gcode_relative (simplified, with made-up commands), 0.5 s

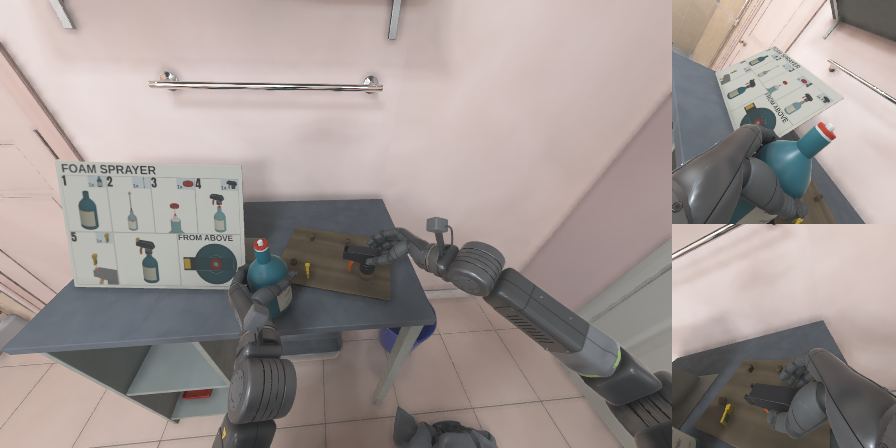R 536 -169 95, 26 78 -58, 95 -32 0, 44, tips 15 17 124, 21 76 125, 4 76 125, -12 77 122, -27 79 109. L 502 69 103, 89 -42 -18, -43 -90 -2, 71, tips 16 2 125, 21 -83 125, 5 -84 126, -12 -87 122, -27 -87 109. Base. Head -9 29. Camera 171 -16 486, 77 -13 -62, -15 -99 2

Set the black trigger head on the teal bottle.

T1 G91 G1 X-0.2 Y2.4 Z-6.5 A0.0 B0.0 C0.0 S37.3
T1 M100 (thumb) -0.1 5.3 0.0
T1 M100 (index) 0.0 -5.2 0.0
T1 M100 (middle) 0.0 -5.4 0.0
T1 M100 (ring) 0.0 -4.8 0.0
T1 M100 (little) 0.0 -4.1 0.0
T2 G91 G1 X0.0 Y0.0 Z0.0 A0.0 B0.0 C0.0 S55.8
